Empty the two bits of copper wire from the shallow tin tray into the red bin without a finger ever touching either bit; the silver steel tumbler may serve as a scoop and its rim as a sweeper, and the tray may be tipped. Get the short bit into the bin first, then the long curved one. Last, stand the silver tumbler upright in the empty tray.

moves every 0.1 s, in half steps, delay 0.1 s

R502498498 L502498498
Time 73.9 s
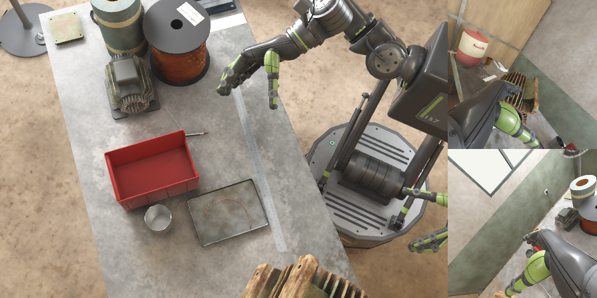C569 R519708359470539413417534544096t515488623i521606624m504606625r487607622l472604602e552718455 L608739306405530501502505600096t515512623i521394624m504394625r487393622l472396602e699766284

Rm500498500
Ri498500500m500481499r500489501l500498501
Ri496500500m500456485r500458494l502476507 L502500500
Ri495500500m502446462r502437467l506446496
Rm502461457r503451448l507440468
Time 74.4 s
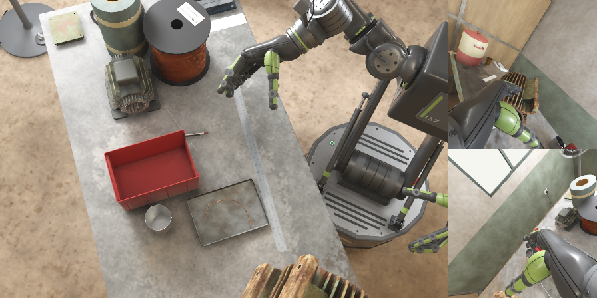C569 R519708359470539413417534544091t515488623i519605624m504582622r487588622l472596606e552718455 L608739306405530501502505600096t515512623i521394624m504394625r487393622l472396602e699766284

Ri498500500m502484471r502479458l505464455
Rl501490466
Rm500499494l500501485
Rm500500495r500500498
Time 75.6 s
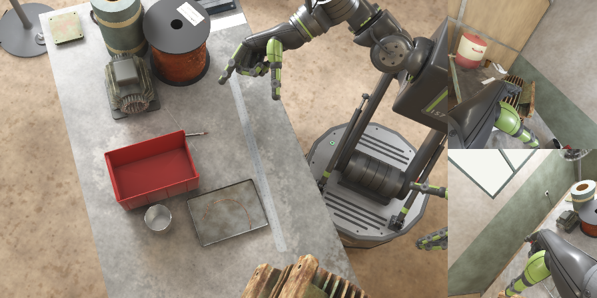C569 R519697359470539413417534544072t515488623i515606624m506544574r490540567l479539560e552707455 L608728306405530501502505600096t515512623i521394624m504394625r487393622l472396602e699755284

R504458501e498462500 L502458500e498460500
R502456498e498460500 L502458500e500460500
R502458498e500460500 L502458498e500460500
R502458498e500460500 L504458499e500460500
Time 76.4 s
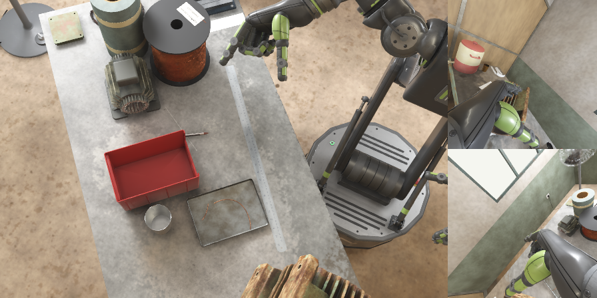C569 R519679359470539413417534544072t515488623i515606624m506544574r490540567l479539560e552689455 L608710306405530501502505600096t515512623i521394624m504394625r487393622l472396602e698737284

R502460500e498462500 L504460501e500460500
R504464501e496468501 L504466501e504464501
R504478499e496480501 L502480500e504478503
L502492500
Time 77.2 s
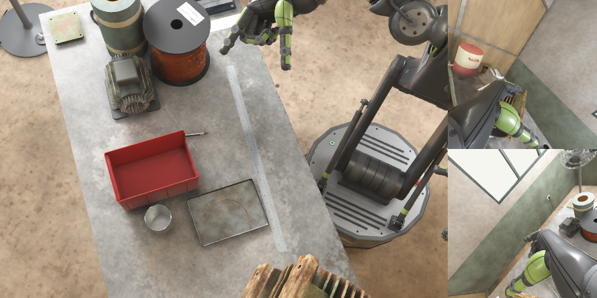C569 R519670359470539413417534544072t515488623i515606624m506544574r490540567l479539560e552680455 L607702306405530501502505600096t515512623i521394624m504394625r487393622l472396602e699728284

R514508480492494488500t500508502i500493502
R524520457484488475500t500512502i500489502
R528524446481484470500t500512501i500487501
R528524446481484470500t500510498i500489495
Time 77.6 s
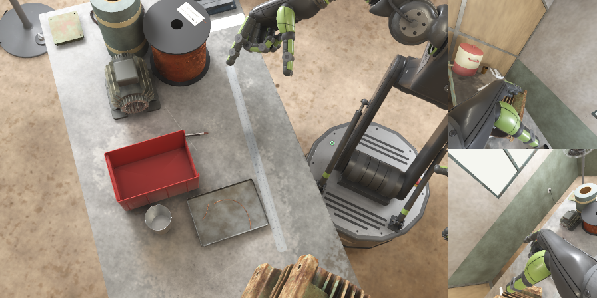C569 R521672355477536410418544538061t515495625i515598626m506544574r490540567l479539560e549681453 L608701306405530501502505600096t515512623i521394624m504394625r487393622l472396602e699728284

R529524448481484470500t500509493i500490490
R529524452481486470500t500511486i501488483
R531524453479486468500t501510484i501490487
R528522454481486468500t501511489i501490493
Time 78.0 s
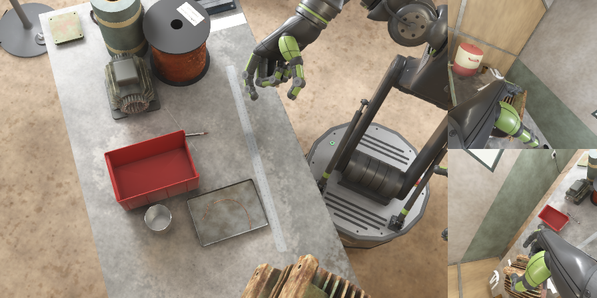C569 R527678343495526404428566522038t516510618i516581615m506544574r490540567l479539560e544686448 L607701306405530501502505600096t515512623i521394624m504394625r487393622l472396602e699728284

R528518458481488468500t501512495i501490499
R527516462481490466500i501488500
R526514466483492467500t501509499i501495500
R525510470485494467500t501506499i501496499
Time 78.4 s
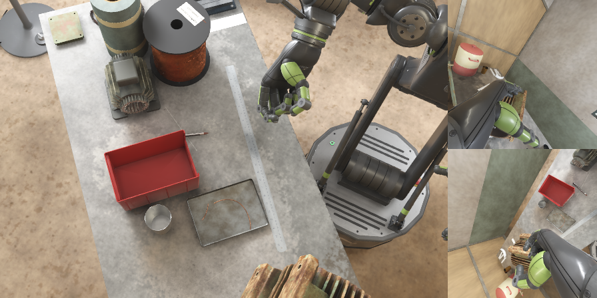C569 R533682333508511401445584505017t517524607i517567608m506544574r490540567l479539560e540693444 L607701306405530501502505600096t515512623i521394624m504394625r487393622l472396602e699728284

R525510472486494465500t500505500
R525510472484494465500t499496500i500497499r500500499
R523510472484494465500t500502498i501491497m500500498r500500497l500500498
R523510472486494465500t501501499i500499500m501500500r500500499l500499500
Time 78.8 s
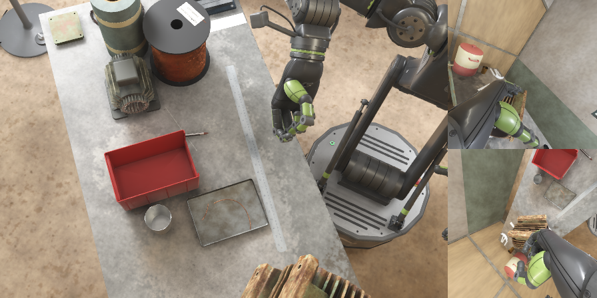C569 R538685326513497401469595493010t517529607i518564607m506544574r490540566l479539560e538698441 L607701306405530501502505600096t515512623i521394624m504394625r487393622l472396602e699728284

R521510475486494465500t501508498i501495498m500500499r500500499l500500499
R518508477486496465500t500501501i499504502m500500501r500500501l500500501
R516506478488498463500
R513504482490498464500
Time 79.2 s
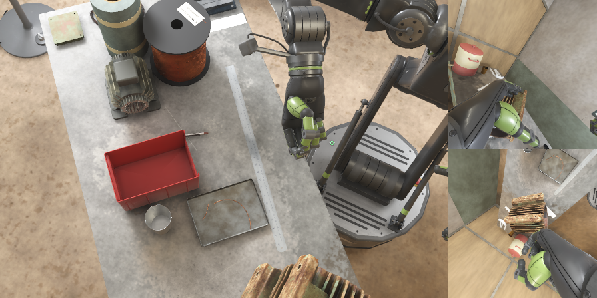C569 R542687320514482403496598482003t518533605i519559606m506544573r490540565l479539559e536703438 L607701306405530501502505600096t515512623i521394624m504394625r487393622l472396602e699728284

R511504484488500463500e495520491
R509504483488500463500
R509504485490500464500
R509502485490500464500e499506496
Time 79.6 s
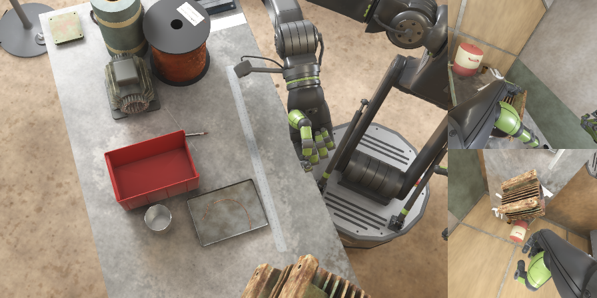C569 R544688316507471405523594474007t517531606i518563608m506544574r490540566l479539559e536706437 L607701306405530501502505600096t515512623i521394624m504394625r487393622l472396602e699728284

R509504485490500464500e498498500 L504498501
R506506487490500464500e498502498
R504506489490500464500e499510496
R500506488490502462500e497526491
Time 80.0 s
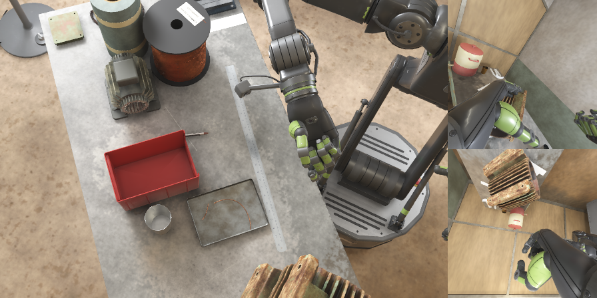C569 R544689313498464407548581467007t517531606i518563608m506544574r490540566l479539559e535707437 L607701306405530501502505600096t515512623i521394624m504394625r487393622l472396602e699728284

R498508489492502462500e497536491
R495510491492502462500e499538492
R493510491494504462500e499538492
R493508493494504462500e500534488
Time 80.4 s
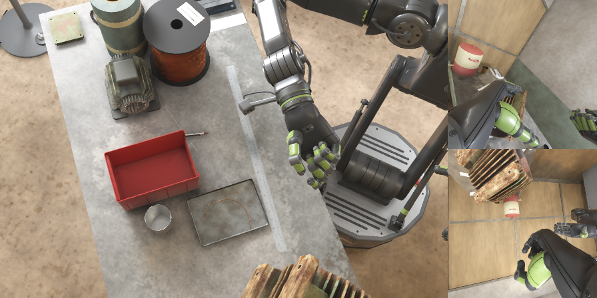C569 R543691311485461409568562462007t517531606i518563608m506544574r490540566l479539559e535713436 L607701306405530501502505600096t515512623i521394624m504394625r487393622l472396602e699728284

R493508493492504462500e501532494
R493508493492504462500
R491512492494504462500
R489514494494504464500
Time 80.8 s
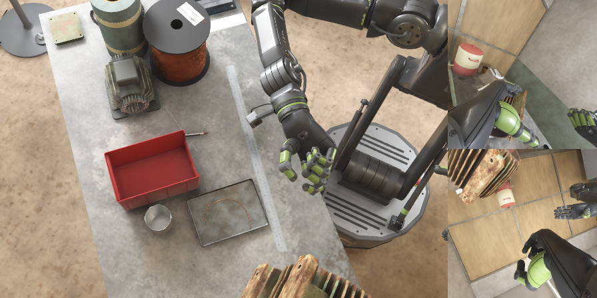C569 R540694309471463412582538457007t517531606i518563608m506544574r490540566l479539559e535719434 L608701306405530501502505600096t515512623i521394624m504394625r487393622l472396602e699728284

R489518496494506462500
R486520498494506462500
R486520498494506462500
R484522497496506463500
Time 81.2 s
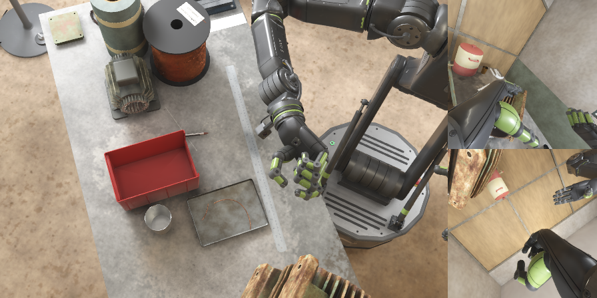C569 R536698307458469415587512453007t517531606i518563608m506544574r490540566l479539559e536725433 L607701306405530501502505600096t515512623i521394624m504394625r487393622l472396602e699728284

R484524497496506463500
R482528499496508463500
R482528499496508463500
R482526499496508463500
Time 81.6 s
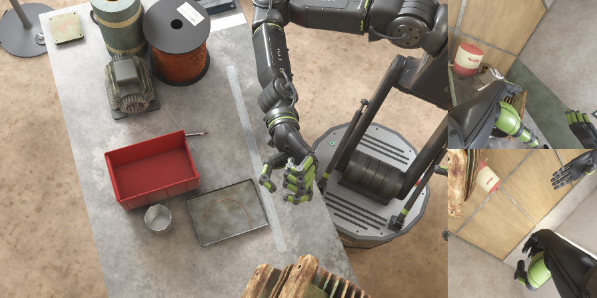C569 R531704307446481418584486448007t517531606i518563608m506544574r490540566l479539559e538731432 L607701306405530501502505600096t515512623i521394624m504394625r487393622l472396602e699728284

R484530501496508463500
R484532501496508463500
R483534503496508463500
R485538504496510463500
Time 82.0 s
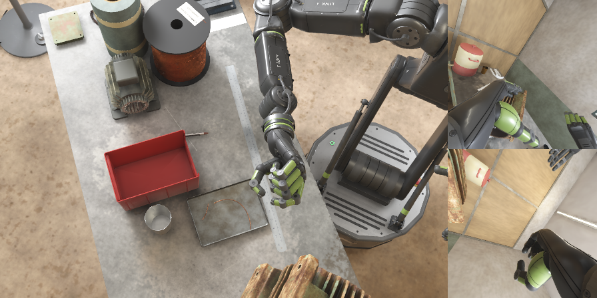C569 R527712307438495422574462444007t517531606i518563608m506544574r490540566l479539559e540737432 L607701306405530501502505600096t515512623i521394624m504394625r487393622l472396602e699728284

R485540505496510463500
R486542508498510463500
R486546508498512463500
R486548508498512463500
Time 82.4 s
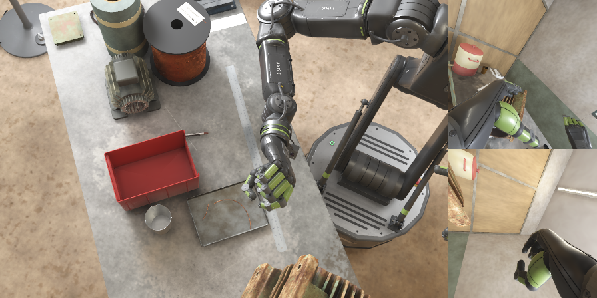C569 R523722308434512426556442441007t517531606i518563608m506544574r490540566l479539559e543743432 L607701306405530501502505600096t515512623i521394624m504394625r487393622l472396602e699728284

R486548508498512463500e512518502
R486546508498512463500e510516502
R488548510498512463500
R492552511500512464500
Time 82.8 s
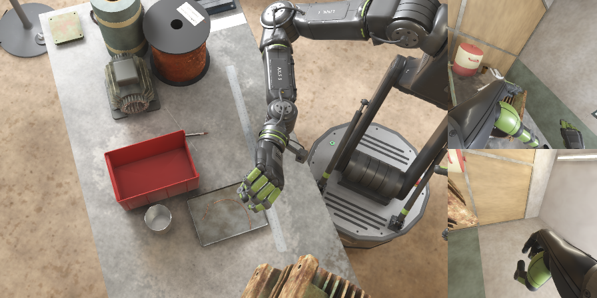C569 R519733309433530432532428438007t517531606i518563608m506544574r490540566l479539559e546748432 L607701306405530501502505600096t515512623i521394624m504394625r487393622l472396602e699728284

R494552513500512465500
R498556514500514465500
R499558516500516464500
R501558518500516465500
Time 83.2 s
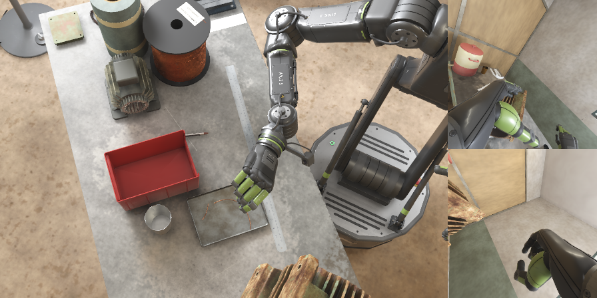C569 R517746312438547438505423436007t517531606i518563608m506544574r490540566l479539559e550754433 L607701306405530501502505600096t515512623i521394624m504394625r487393622l472396602e699728284

R503560519500516465500
R505562519500516465500
R506562521502516466500e519516505
R506562521502516466500
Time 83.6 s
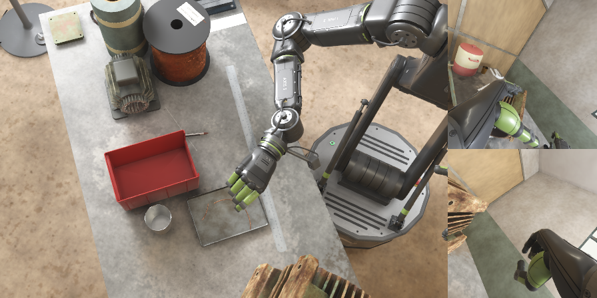C569 R517761316446563445477425437007t517531606i518563608m506544574r490540566l479539559e556760433 L607701306405530501502505600096t515512623i521394624m504394625r487393622l472396602e699728284

R508562522502516466500
R512562524502516464500
R516562525502518466500
R520562528504518466500
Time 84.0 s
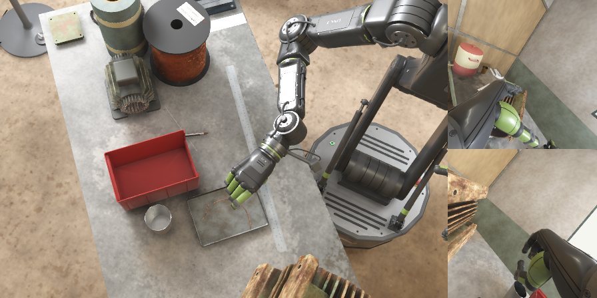C569 R519775321458577452451436441007t517531606i518563608m506544574r490540566l479539559e561764435 L607701306405530501502505600096t515512623i521394624m504394625r487393622l472396602e699728284

R525564531506518466500
R527562531505520468500e528516505
R531562532505520468500
R529556529505518468500
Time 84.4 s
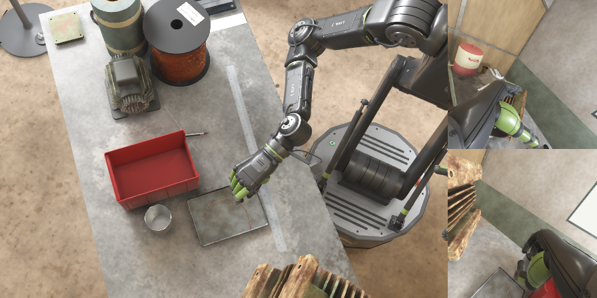C569 R525792329474588460426455449007t517531606i518563608m506544574r490540566l479539559e569769436 L607701306405530501502505600096t515512623i521394624m504394625r487393622l472396602e699728284

R521536520503512480500
hold
hold
hold
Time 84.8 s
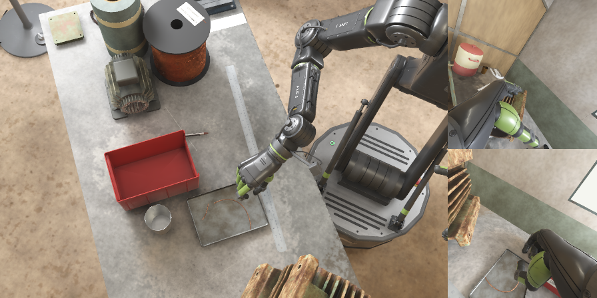C569 R529799332482591463418466454007t517531606i518563608m506544574r490540566l479539559e572771436 L608701306405530501502505600096t515512623i521394624m504394625r487393622l472396602e699728284

hold
hold
R502494500
hold
hold
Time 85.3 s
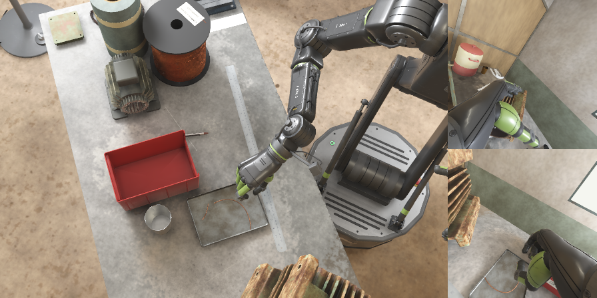C569 R528798332482591463418466454007t517531606i518563608m506544574r490540566l479539559e572771436 L607701306405530501502505600096t515512623i521394624m504394625r487393622l472396602e699728284

R504496501
hold
R506502503500502498500
R514526515502508486500
R525550529504516474500
R531562534505520468500
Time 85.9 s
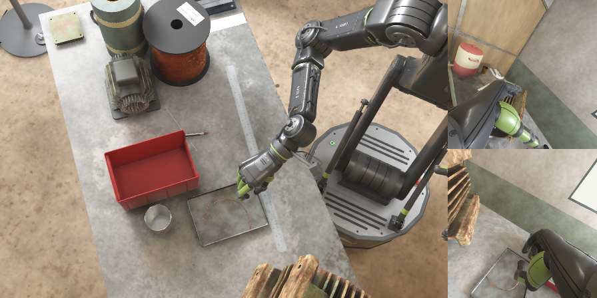C569 R530801333485592464416469456007t517531606i518563608m506544574r490540566l479539559e573771436 L607701306405530501502505600096t515512623i521394624m504394625r487393622l472396602e699728284

R531560534507518469500
R519536521505512481500
R507510507
hold
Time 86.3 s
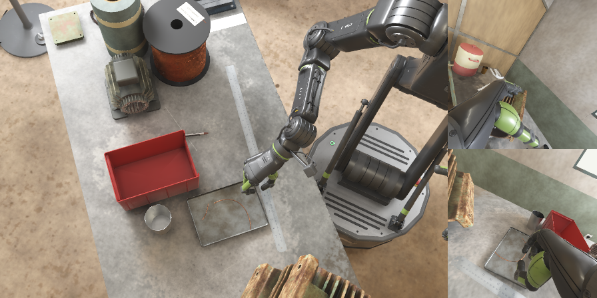C569 R535812340500595469407489466007t517531606i518563608m506544574r490540566l479539559e579774437 L608701306405530501502505600096t515512623i521394624m504394625r487393622l472396602e699728284

hold
R515534496500500500500e511508498
R523568494
R525578496
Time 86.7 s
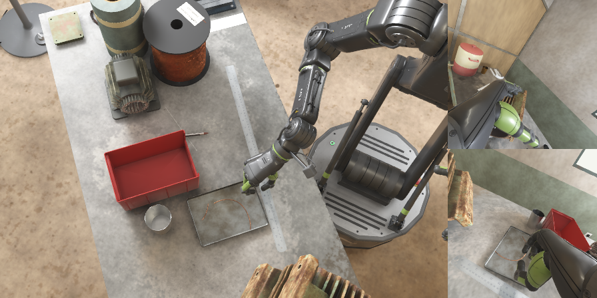C569 R536816339500595469406490466007t517531606i518563608m506544574r490540566l479539559e580775437 L607701306405530501502505600096t515512623i521394624m504394625r487393622l472396602e699728284

R521572497
R513564498
R504550499
R502528500
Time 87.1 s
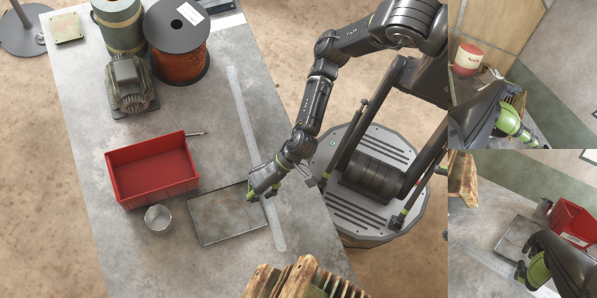C569 R540832338501595469406490466007t517531606i518563608m506544574r490540566l479539559e587779434 L608701306405530501502505600096t515512623i521394624m504394625r487393622l472396602e699728284

hold
hold
R502496502
hold
hold
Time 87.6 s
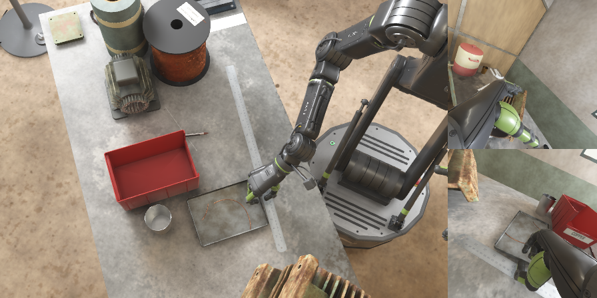C569 R540836338500595469406490466007t517531606i518563608m506544574r490540566l479539559e588779433 L607701306405530501502505600096t515512623i521394624m504394625r487393622l472396602e699728284

R502500500
R500504500
R500508500
R502510502500502500500
R502510502
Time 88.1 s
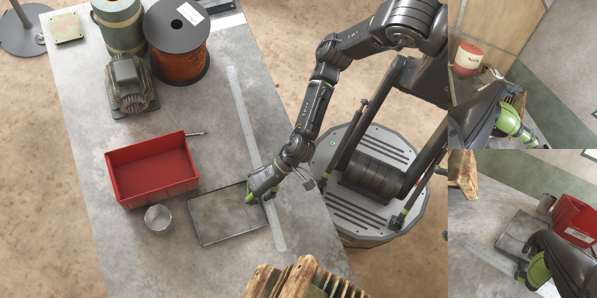C569 R540838338500595469406490466007t517531606i518563608m506544574r490540566l479539559e589780432 L607701306405530501502505600096t515512623i521394624m504394625r487393622l472396602e699728284

R502508502
R502508502
R502510502
R502508502
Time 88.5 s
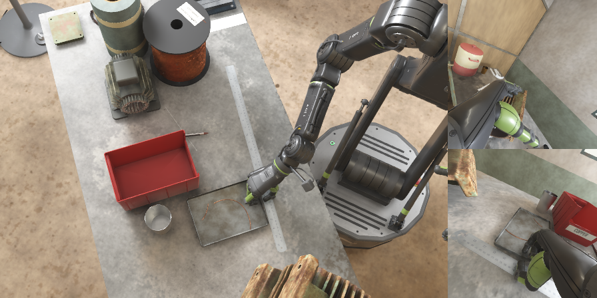C569 R540840339500595469406490467007t517531606i518563608m506544574r490540566l479539559e590780432 L608701306405530501502505600096t515512623i521394624m504394625r487393622l472396602e699728284

R502498502
hold
hold
hold
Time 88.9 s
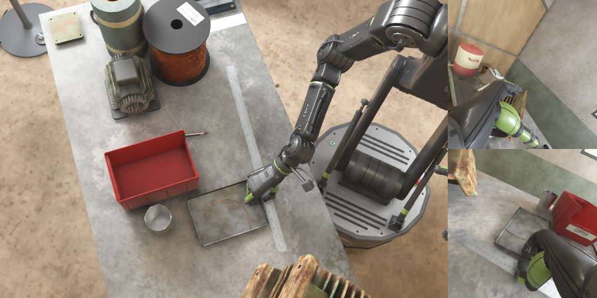C569 R540840339500595469406490467007t518531606i518563608m506544574r490540566l479539559e590780432 L608701306405530501502505600096t515512623i521394624m504394625r487393622l472396602e699728284

R502498500
hold
Rt500505500i501495500
hold
Ri501495500
Ri500495500
Rt500501500i500495500
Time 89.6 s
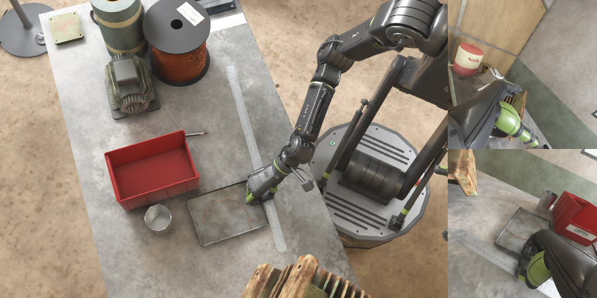C569 R540840339500595469406490467000t518536606i519558608m506544574r490540566l479539559e590780432 L607701306405530501502505600096t515512623i521394624m504394625r487393622l472396602e699728284

Rt500501500i500495500
Rt500502500i500501500
Rt500503500
Rt500504500
Rt500504500
Rt500501500
